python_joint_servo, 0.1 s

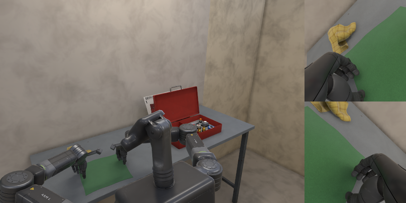R joints 98 32 -91 96 56 -72 67, 593 -100 34, 0 -1 -100, 100 4 0, 34, tips 15 22 125, 21 72 125, 4 71 125, -13 72 122, -28 74 109. L joints 107 35 -105 94 66 -57 60, 605 126 33, -1 0 -100, -99 16 1, 34, tips 15 -23 124, 21 -71 126, 4 -72 125, -12 -72 122, -28 -73 110. Torso joints 205. Base. Camera -381 319 782, 79 -52 -34, -55 -83 -1
right.servo_j([1.703, 0.562, -1.594, 1.677, 0.976, -1.265, 1.174])
right.gripper.move(0.034)
right.move_thumb(0.015, 0.022, 0.125)
right.move_index(0.021, 0.072, 0.125)
right.move_middle(0.004, 0.071, 0.125)
right.move_ring(-0.013, 0.072, 0.122)
right.move_little(-0.028, 0.074, 0.109)
left.servo_j([1.874, 0.616, -1.841, 1.638, 1.151, -0.998, 1.042])
left.gripper.move(0.034)
left.move_thumb(0.015, -0.023, 0.124)
left.move_index(0.021, -0.071, 0.126)
left.move_middle(0.004, -0.072, 0.125)
left.move_ring(-0.012, -0.072, 0.122)
left.move_little(-0.028, -0.073, 0.110)
torso.move(0.205)
base.move(0.000, 0.000, 0.000)

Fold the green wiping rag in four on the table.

right.servo_j([1.681, 0.562, -1.602, 1.679, 0.952, -1.250, 1.186])
right.move_index(0.021, 0.071, 0.125)
left.servo_j([1.852, 0.614, -1.846, 1.638, 1.124, -0.986, 1.059])
left.move_middle(0.004, -0.071, 0.125)
left.move_little(-0.027, -0.073, 0.110)
